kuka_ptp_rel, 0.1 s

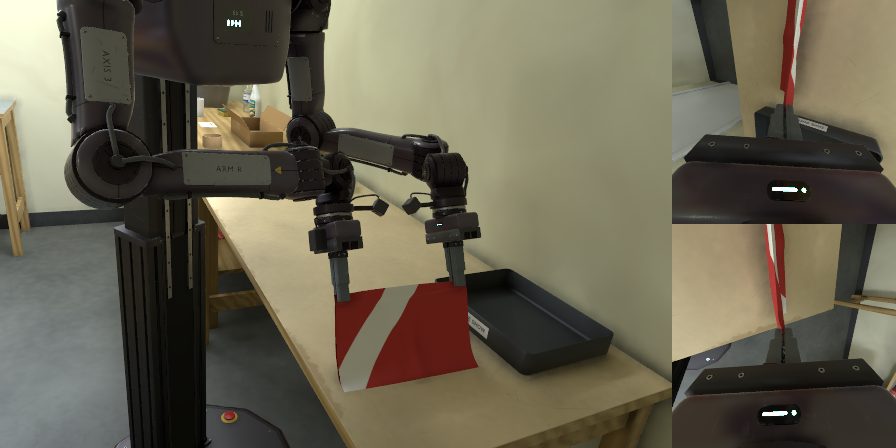R joints 21 19 -71 99 -17 -95 30, 380 -24 939, 38 -26 -89, 73 -50 46, 2. L joints 1 6 4 92 -49 -60 -77, 515 169 940, 38 -26 -88, -73 50 -47, 2. Torso joints 932. Base. Camera 741 -666 1346, -48 80 -36, 84 54 9

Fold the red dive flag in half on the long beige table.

R: PTP_REL {A1 0.20, A2 -0.35, A3 -1.27, A4 -0.35, A5 0.34, A6 -0.07, A7 0.87}
R: GRIP(1.0)
L: PTP_REL {A1 -1.02, A2 0.46, A3 0.35, A4 0.43, A5 -0.12, A6 0.76, A7 -0.11}
L: GRIP(1.3)
